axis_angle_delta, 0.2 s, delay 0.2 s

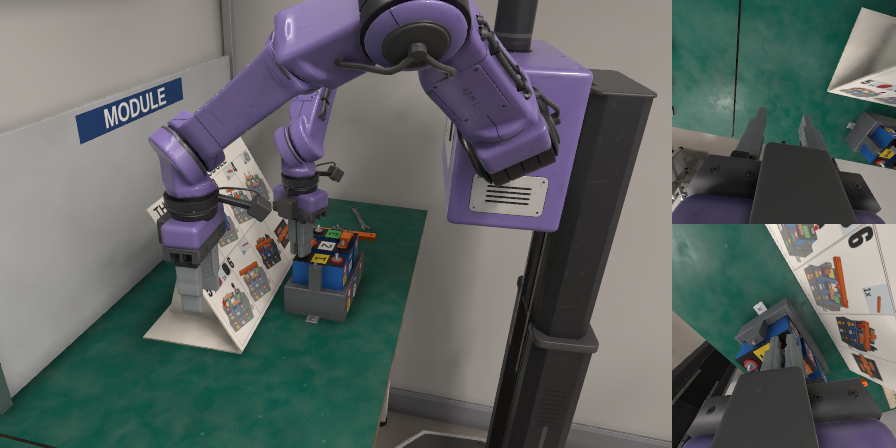R 387 44 936, -1 0 -100, 89 -46 -1, 9. L 467 337 1013, 0 0 -100, -3 -100 0, 46. Base. Camera 195 943 1435, 12 -89 -44, -99 -15 3

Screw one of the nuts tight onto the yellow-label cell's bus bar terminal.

right position: 0.4 -0.3 0.0; rotation: -0.01 -0.01 -1.00 32.1; gripper: 0.7
left position: 0.0 0.0 0.0
base: 0.0 0.0 0.0
